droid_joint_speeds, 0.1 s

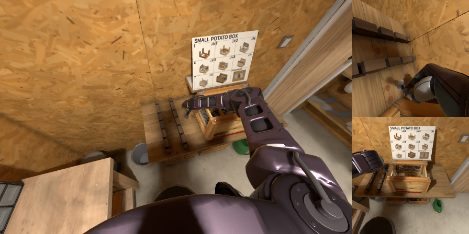R joints 75 31 -121 67 40 -28 45, 605 -203 117, 10 -34 -94, 88 47 -8, 0, tips 12 33 104, 14 44 105, 5 38 53, -9 34 48, -18 35 43. Torso joints 922. Base. Head -11 54. Camera 123 -17 753, 57 -11 -81, -20 -98 0

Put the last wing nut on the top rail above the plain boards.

[0.77, 0.15, -0.16, 0.45, 1.31, -0.39, -0.90, 1.00, 0.000, 0.000, 0.000, 0.000, 0.000, 0.000, 0.000, 0.000, 0.000, 0.002, 0.008, -0.009, 0.000, 0.000, 0.000, 0.000, 0.000, 0.000, 0.00, 0.00, 0.00]
